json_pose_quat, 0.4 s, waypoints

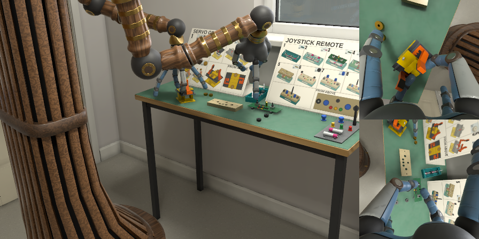R 622 -306 198, 38 51 -77, 80 -60 0, 14, tips 0 -17 178, 146 0 157, 0 17 179, -146 0 158. L 563 39 52, 1 0 -100, -45 -89 0, 37, tips 0 28 163, 121 0 175, 0 -28 163, -116 0 177. Base. Camera -637 -1315 629, 61 70 -37, 74 -67 -6
{"right": {"position": [0.622, -0.306, 0.198], "rotation": [0.152, -0.842, -0.418, -0.303], "gripper": 0.014, "thumb": [0.000, -0.017, 0.178], "index": [0.146, 0.000, 0.157], "middle": [0.000, 0.017, 0.179], "ring": [-0.146, 0.000, 0.158]}, "left": {"position": [0.563, 0.039, 0.052], "rotation": [0.000, -0.973, 0.231, -0.003], "gripper": 0.037, "thumb": [0.000, 0.028, 0.163], "index": [0.121, 0.000, 0.175], "middle": [0.000, -0.028, 0.163], "ring": [-0.116, 0.000, 0.177]}, "base": [0.000, 0.000, 0.000]}

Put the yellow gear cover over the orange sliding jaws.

{"right": {"thumb": [0.000, -0.016, 0.179], "middle": [0.000, 0.016, 0.179], "ring": [-0.145, 0.000, 0.158]}, "left": {"position": [0.563, 0.039, 0.051], "gripper": 0.039, "thumb": [0.000, 0.030, 0.163], "middle": [0.000, -0.030, 0.163], "ring": [-0.115, 0.000, 0.177]}}
